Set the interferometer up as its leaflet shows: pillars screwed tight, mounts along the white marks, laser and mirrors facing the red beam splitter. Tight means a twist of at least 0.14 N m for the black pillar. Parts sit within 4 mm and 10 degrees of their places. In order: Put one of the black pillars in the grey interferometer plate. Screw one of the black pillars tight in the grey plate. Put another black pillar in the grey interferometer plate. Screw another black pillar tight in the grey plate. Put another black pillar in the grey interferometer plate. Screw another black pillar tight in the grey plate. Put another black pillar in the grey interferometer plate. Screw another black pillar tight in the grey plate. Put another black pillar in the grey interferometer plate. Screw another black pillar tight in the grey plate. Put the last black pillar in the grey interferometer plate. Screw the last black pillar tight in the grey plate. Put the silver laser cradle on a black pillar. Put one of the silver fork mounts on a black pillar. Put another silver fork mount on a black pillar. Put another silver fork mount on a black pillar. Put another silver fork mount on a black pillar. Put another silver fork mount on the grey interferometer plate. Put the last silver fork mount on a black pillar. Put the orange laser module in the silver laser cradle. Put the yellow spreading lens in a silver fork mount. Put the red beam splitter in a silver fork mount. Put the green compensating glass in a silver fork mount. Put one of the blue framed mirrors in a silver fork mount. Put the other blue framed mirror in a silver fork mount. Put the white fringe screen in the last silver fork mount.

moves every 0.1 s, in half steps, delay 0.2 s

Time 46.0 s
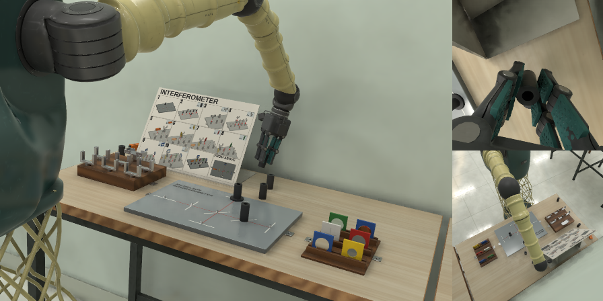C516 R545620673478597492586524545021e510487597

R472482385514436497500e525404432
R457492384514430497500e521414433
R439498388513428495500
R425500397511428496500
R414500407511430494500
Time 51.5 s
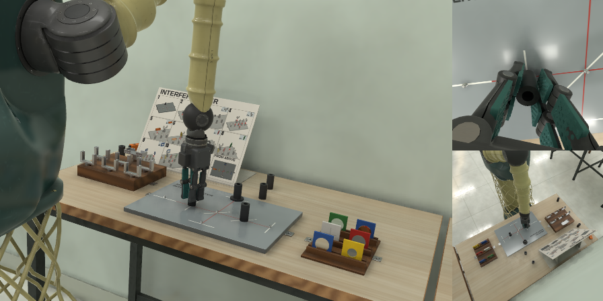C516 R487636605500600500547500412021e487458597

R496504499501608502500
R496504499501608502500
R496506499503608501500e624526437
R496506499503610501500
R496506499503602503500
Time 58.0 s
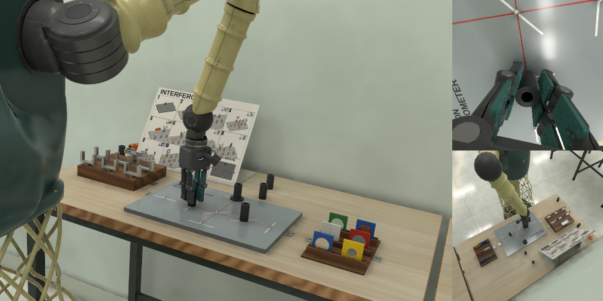C516 R486637605500600500436500423034e511463585

R500498500499390498500
R501498497499390498500
R501500497498392501500
R500500500498392501500
R498500501499392498500
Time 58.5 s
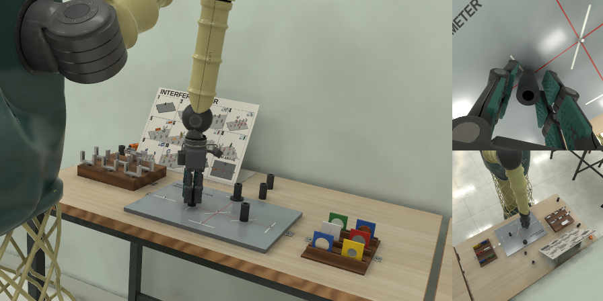C516 R486637605500600500536501407034e490459596

R500498500499394498500
R500498500500394500500
R500500500500392500500
R500500500500392500500
R500500500500392500500
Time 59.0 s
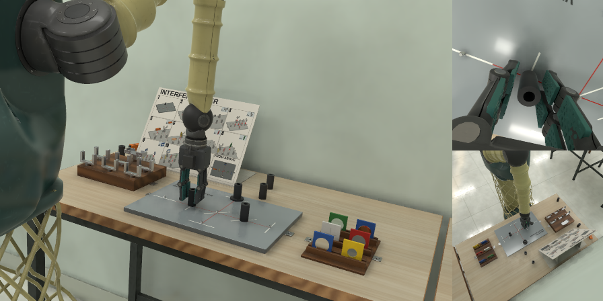C516 R486637605500600500597500474034e486458598

R500500500499392498500
R498500501499392498500
R498498501500392500500
R500498500500394500500
R499500498500394500500
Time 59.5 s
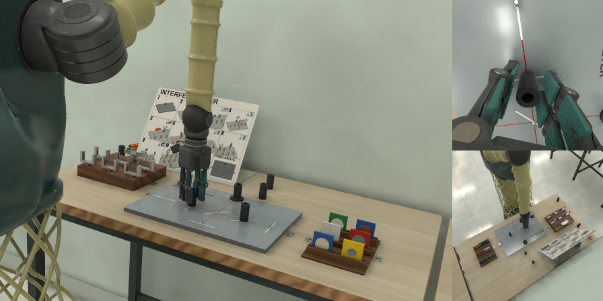C516 R486637605500600500563500578034e484458599

R499500498500392500500
R498500501499392498500
R498500501499392498500
R500500500500394500500
R502498499498408501478
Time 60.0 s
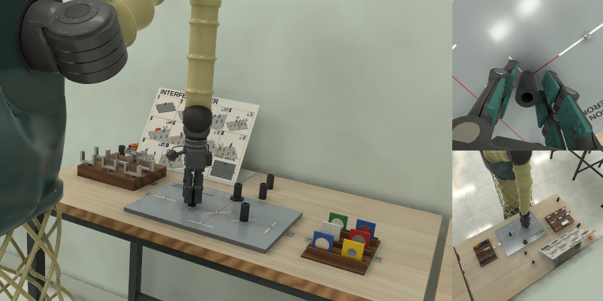C516 R486637605500600500474500597034e482458600

R502498499500486500500
R500500500500568500500
R498500501500604500500
R498500501500610500500
R498500501502610499500
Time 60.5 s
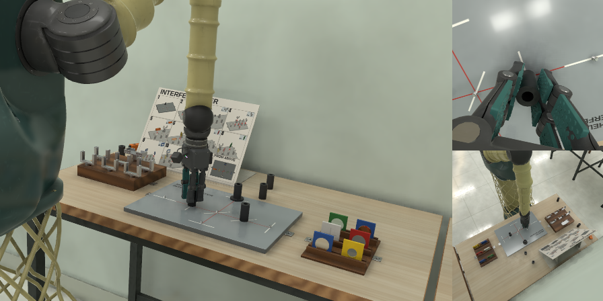C516 R486637605500600500461500592021e482458600

R497500499502608499500
R498500501500608500500
R498500501500608500500
R498500501502608499500
R498500501502608499500
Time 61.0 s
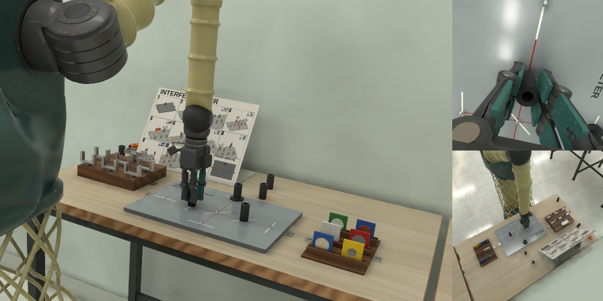C516 R486637605500600500569500573021e483458599

R498500501502608499500
R498500501502608499500
R498500501502608499500
R498500501502608499500
R498500501501608502500e520500491
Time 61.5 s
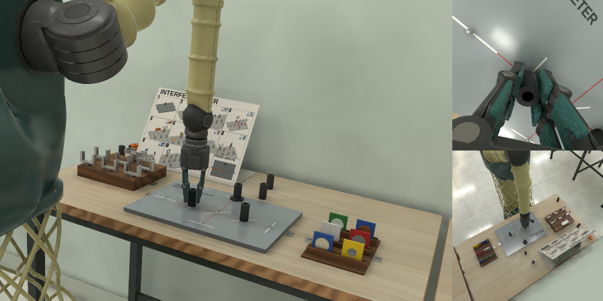C516 R487637605500600500599500487021e484458599

R498500501501606502500
R496500501502610499500
R496500501503610501500e538502482
R496500501503608501500e556504472
R498500501501606502500e581508459
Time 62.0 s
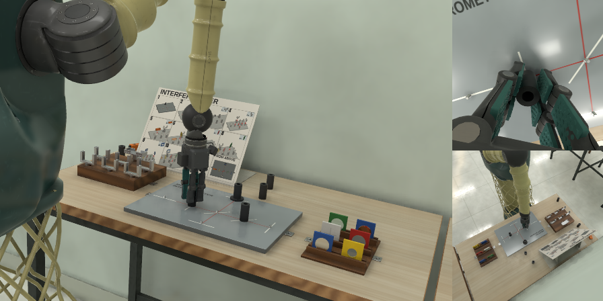C516 R487637605500600500528500404021e488458597

R496500499503608501500e613516441
R496500499503608501500e625526432
R496500499503608503500
R496500499503600503500
R496500499503560501500
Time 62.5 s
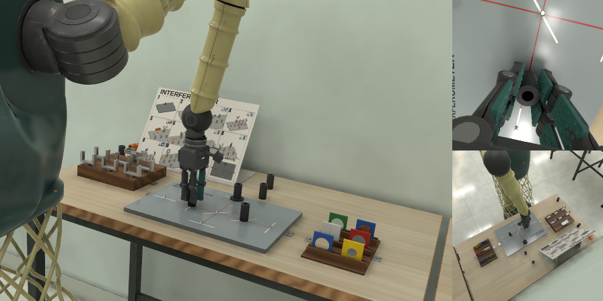C516 R487637605501600499439500421021e506461587

R496500499501520502500
hold
hold
R496500499501450502514e469488520
R496500499500404500513
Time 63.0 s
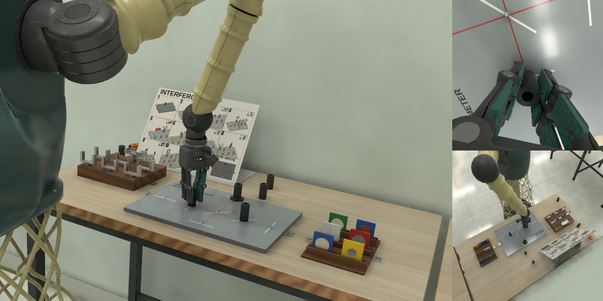C516 R487637605500600500414500450021e518465579

R496500501500390500500
R498498501500390500500
R502498499500390500500
R502498499499392498500
R500498500499392498500
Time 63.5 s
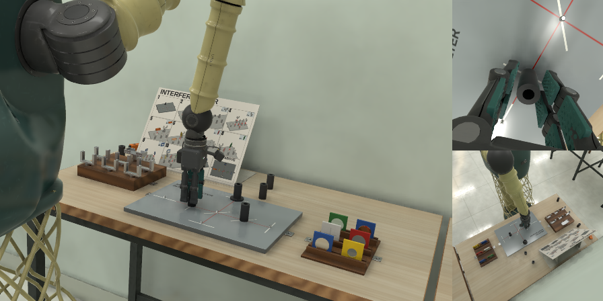C516 R486637605500600501495501400034e497459592

R497500499497390499500
R499500498498392501500
R500500500500392500500
R500500500500392500500
R500500500499392498500
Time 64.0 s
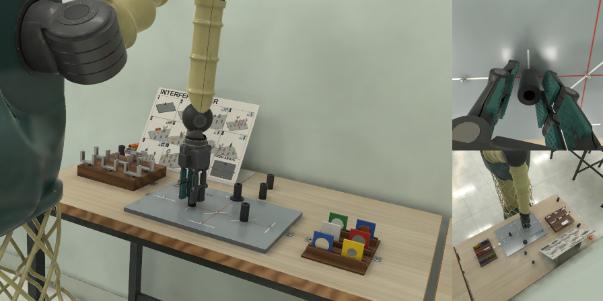C516 R486637605500600500584500446034e487458597

R500498500499394498500
R498498501500394500500
R500500500500392500500
R500500500500392500500
R500500500500392500500
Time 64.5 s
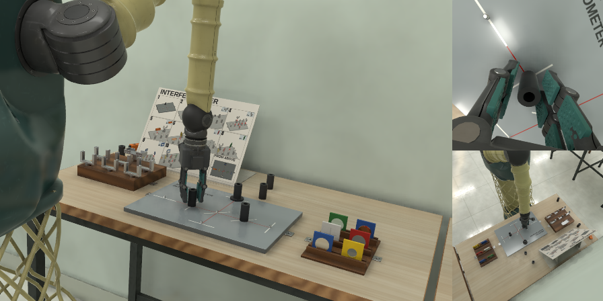C516 R486637605500600500589500545034e484458599

R498500501499394498500
R498500501499394498500
R500498500500392500500
R500498500500392500500
R499500498500394500500
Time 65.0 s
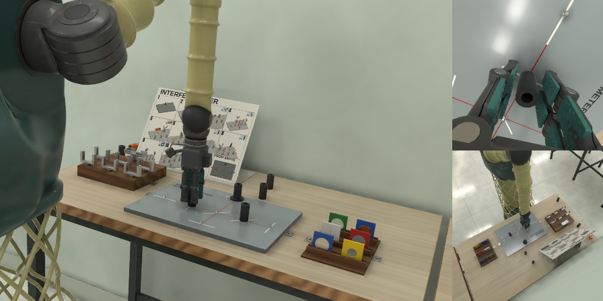C516 R486637605500600500505500600034e482458599

R499500498498392501500
R500500500499408498466
R501500502500482500500
R498500501500560500500
R498498501500596500500
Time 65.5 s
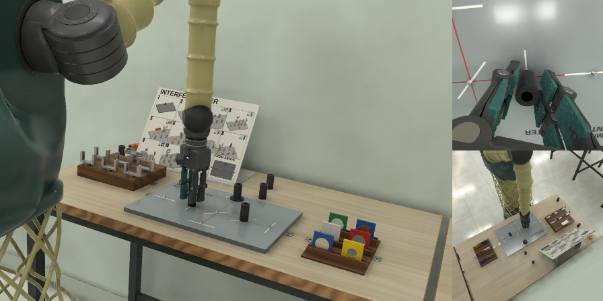C516 R486637605500600500436500576022e481459600

R498498501500602500500
R498498501502602499500
R498498501502600499500
R498498501502600499500
R498498501503600501500
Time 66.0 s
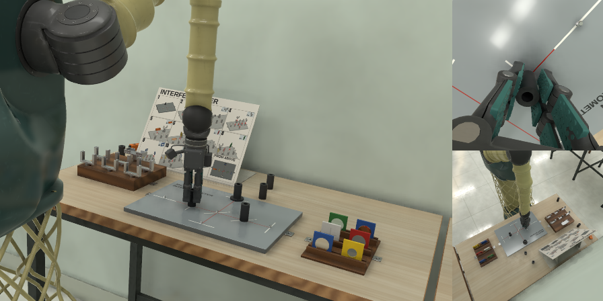C516 R486637605500600500515500599021e482458600

R498498501503600501500
R497498499500598500500
R497498499500598500500
R497498499500598500500
R497498499500598500500
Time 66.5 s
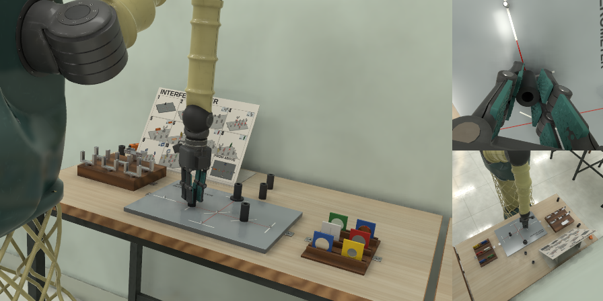C516 R486637605500600500593500536021e484458599

R497498499502598499500
R497498499502600499500e516500492
R497498499501598502500
R497498499501604502500
R496498499501602502500
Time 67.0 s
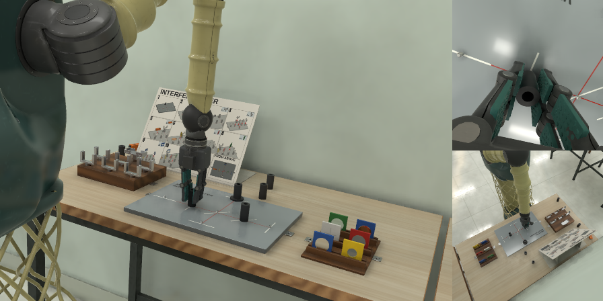C516 R487637605501600500589500455021e485458598

R496498499501600502500
R496498499501598502500e538502482
R496498499501598502500
R496498499503600501500
R496498499503598501500e606518441
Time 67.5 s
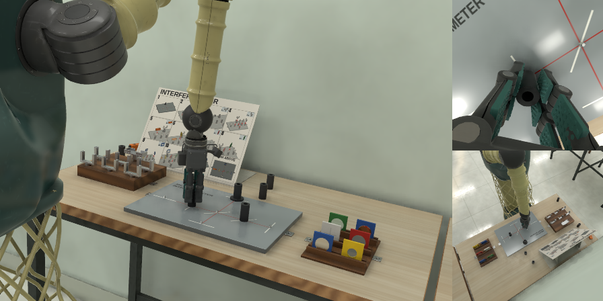C516 R487637605501600500502500400021e493459594

R496500499501596504500
R496500499501586504500
R496500499503572501500
R496500499503552501500
R496500499501536502500
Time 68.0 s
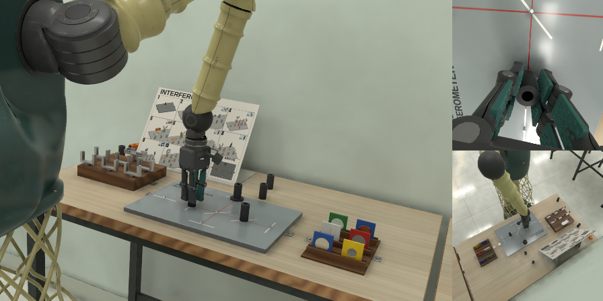C516 R487637605501600500431500428022e512463584

R496500499501522502500
R496500499500514500500
hold
hold
R496500499501456502515
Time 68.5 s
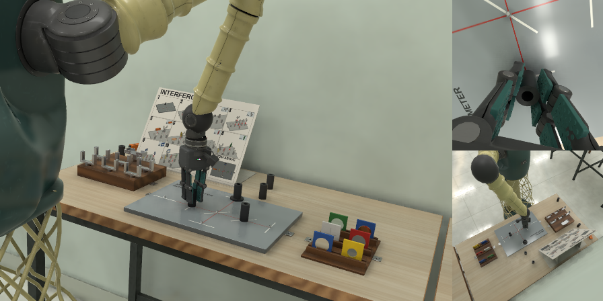C516 R487637605501600500415501448021e519466579

R496498499501408502513
R496498501500390500500
R499498503499390498500
R500498500499392498500
R502500499499392498500
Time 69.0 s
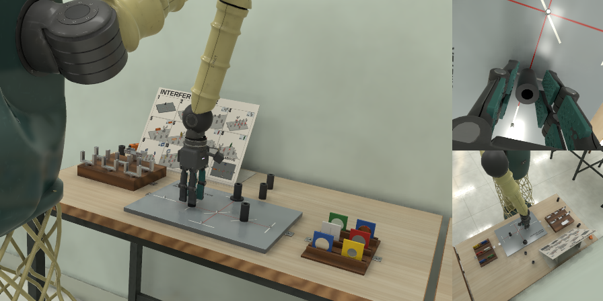C516 R486637605500600500474500403034e503460589

R502500499500392500500
R499500498498408501466
R499498498499484498500
R498500501500566500500e524502489
R498500501501604502500
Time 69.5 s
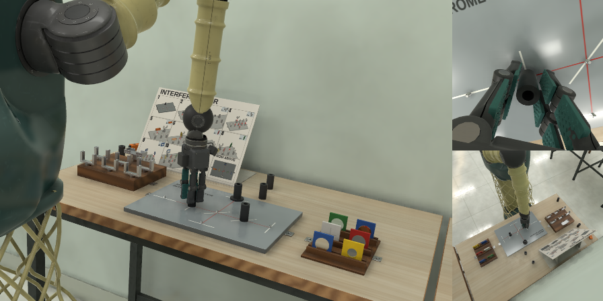C516 R486637605500600500551500414022e489459597

R498500501501612502500
R496500499500614500500
R496500499500612500500e614528434
R497500499503596501500
R496500499503578503500
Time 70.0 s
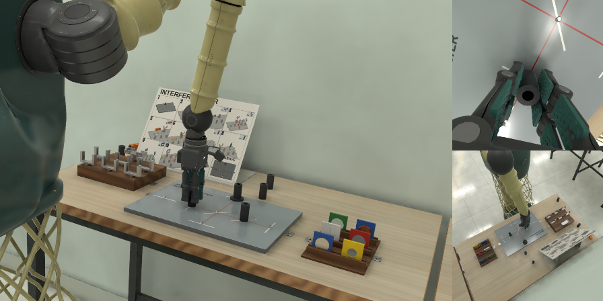C516 R487637605501600499451500413022e509462586

R494500500500562500500
R494500502500542500500
R496500499501526502500
R496500499501518502500
hold
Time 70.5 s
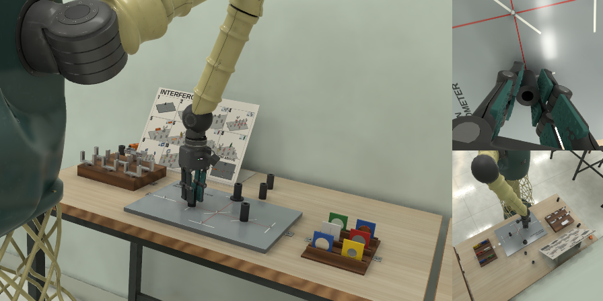C516 R487637605500600500417500444021e519466579

hold
R496500499500504500515
R496500499500504500514
hold
hold
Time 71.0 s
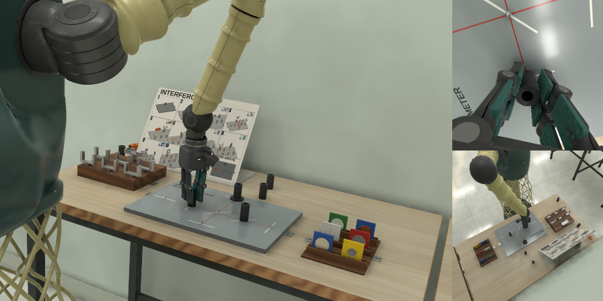C516 R486637605500600500414500448035e520466578

R500496500
R500480500
R497462499
R497448499500498500500
R492442501500496500500
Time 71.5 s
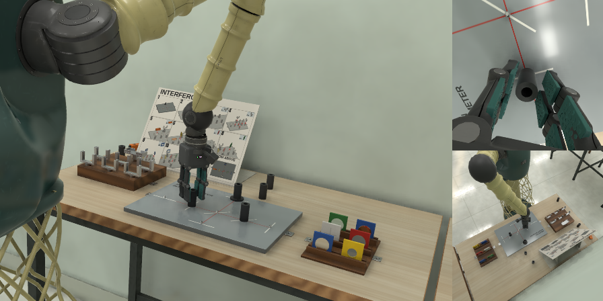C516 R486634605500600500414500449035e520465577

R465450508500480500500
R434462517500462500520
R408480526497448499500
R390494531497438499500
R380502532500432500500e423508570
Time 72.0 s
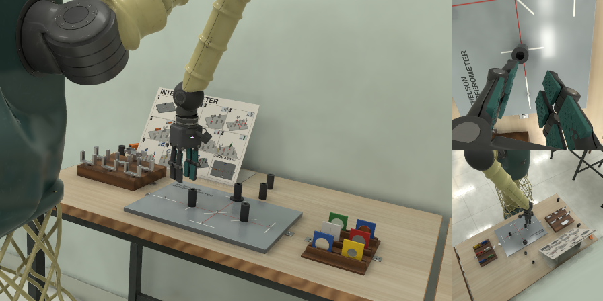C516 R473621608500600500430500428053e511453577

R379504530501430502500e418510567
R377506531501430502500
R378506533500430500500
R378506533500430500500
R376506533499430503500
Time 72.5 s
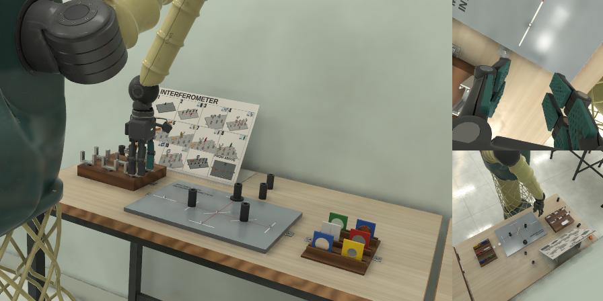C516 R440622617501600500490500400055e488456595

R376506533499428503500
R378506533500428500500e431532544
R378504533501430502500e429532540
R376504533501430502500
R378506533501430502500
